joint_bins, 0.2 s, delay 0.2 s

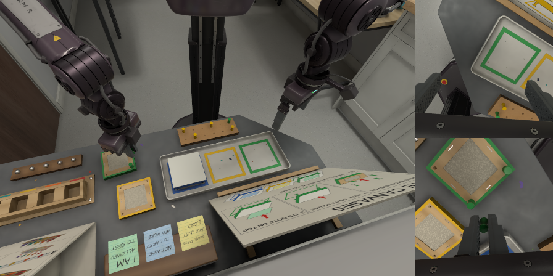R joints 92 47 -116 100 -65 -3 -108, 457 -230 885, 0 1 -100, -95 33 0, 10. L joints 98 58 -107 122 -79 -2 13, 391 226 971, 0 0 -100, 64 -77 0, 110. Torso joints 790. Base. Camera 772 -25 1415, -56 3 -83, 2 100 2

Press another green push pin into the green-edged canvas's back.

122 131 127 107 134 135 120 1 128 128 128 128 128 128 128 255 128 128 128 128
